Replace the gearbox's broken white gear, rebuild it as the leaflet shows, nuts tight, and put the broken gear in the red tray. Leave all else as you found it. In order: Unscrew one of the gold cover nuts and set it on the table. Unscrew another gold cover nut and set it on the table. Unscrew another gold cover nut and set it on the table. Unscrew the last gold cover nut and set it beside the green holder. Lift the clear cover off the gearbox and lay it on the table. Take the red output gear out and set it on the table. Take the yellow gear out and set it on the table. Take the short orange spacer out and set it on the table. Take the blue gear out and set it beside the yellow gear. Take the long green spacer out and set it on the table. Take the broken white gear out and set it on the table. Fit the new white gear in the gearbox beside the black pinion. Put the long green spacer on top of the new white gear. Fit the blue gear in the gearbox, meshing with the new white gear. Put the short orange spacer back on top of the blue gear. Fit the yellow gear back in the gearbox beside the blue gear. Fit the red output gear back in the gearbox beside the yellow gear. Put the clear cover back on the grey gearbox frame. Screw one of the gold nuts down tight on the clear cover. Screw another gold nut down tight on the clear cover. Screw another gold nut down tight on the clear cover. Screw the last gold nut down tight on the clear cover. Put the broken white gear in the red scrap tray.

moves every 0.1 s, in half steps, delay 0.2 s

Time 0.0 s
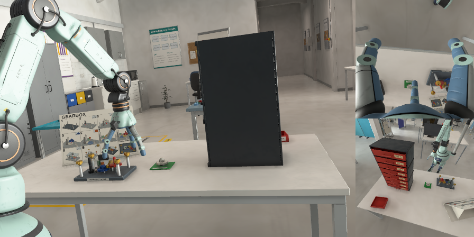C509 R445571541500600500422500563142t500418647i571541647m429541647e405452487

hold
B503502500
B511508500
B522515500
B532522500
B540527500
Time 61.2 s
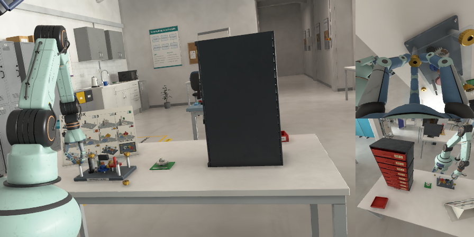C509 R374594613500600500586500551021t500483646i516510645m483509646e387463561

R501498502498382501500
R501498502500384500500
R501498502500382500500
R501498502500382500500i486490492m518493491
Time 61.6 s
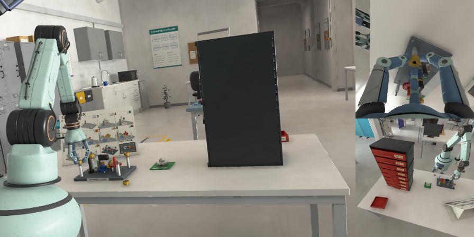C509 R374594613500600500514500599021t500482646i516510645m483509646e387463561

R499498503500384500500
R499498503500386500500
R499498503500384500500
R499498503500382500500
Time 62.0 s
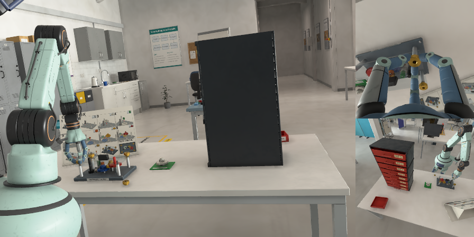C509 R374594613500600500432500573021t500482646i517509645m484509646e387463561

R498498501500382500500
R498498501500384500500
R498498501500384500500t500514493m515491491
R498498501500384500500
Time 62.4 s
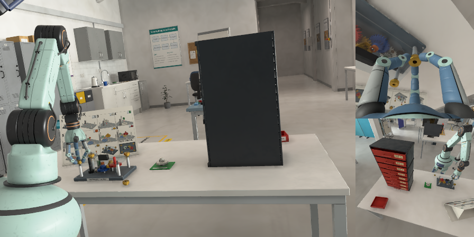C509 R374594613500600500400500503021t500482646i517509645m484510646e387463561

R500496500500384500500
R500496500500384500500
R500496500500384500500
R500496500500384500500
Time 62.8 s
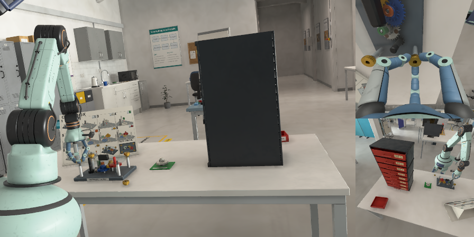C509 R374593613500600500434500424021t500482646i517509646m485510645e387463560

R500498500500410500500i484491491m514490491
R500500500500458500500
hold
Rt500512495i487493493m511491494
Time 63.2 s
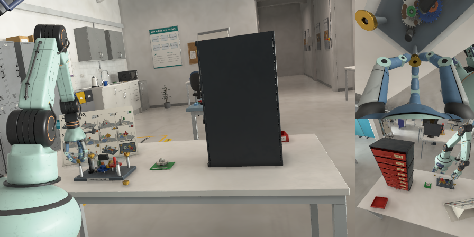C509 R374593613500600500501500400021t500482646i517509645m485510645e387462560

R500498500500500500500t500510496i490494495m509493496
hold
R500500500m510493495
R500496500
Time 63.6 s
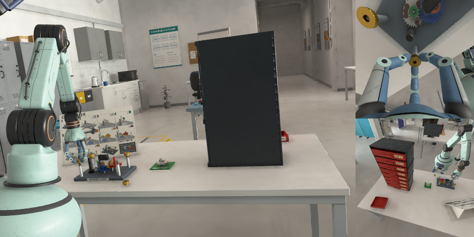C509 R374592613500600500503500400022t500482646i517509646m483510646e387462560

R500490500
R490484503500518500500
R472480511500550500500
R455482519500578500500
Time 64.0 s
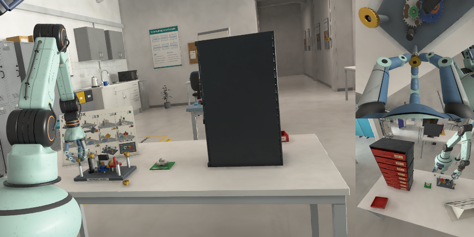C509 R374591613500600500501500400022t500482646i517509646m483510646e387462559

R445490525500594500500t500511495i488493494m512491493
R437496527500602500500t500513494i486492493m514490492
R435500528500606500500t500514493i484491491m516489491
R437508527500606500500m516490491
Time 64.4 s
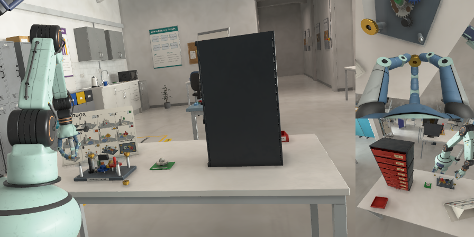C509 R363588618500600500443500418021t500482646i517509646m483509646e383462560

R440518525500604500500i485490491
R446530522501604502500
R455544519503604501500
R467556514502604499500
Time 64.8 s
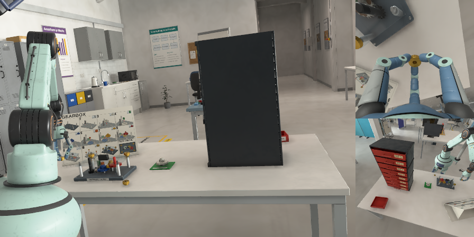C509 R350591623501600500401501484021t500483646i516510645m483509646e375467565

R475562509501606502500
R485564506501600502500
R495560503503592501500
R497548502502568499500
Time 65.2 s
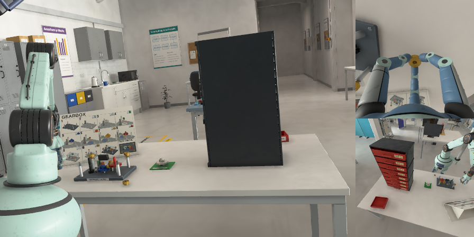C509 R342605626500600499425501566021t500483646i516510645m483509646e369478574

R498530501500530500500
R500516500
R501508497t500510495i492493495m510493494
hold
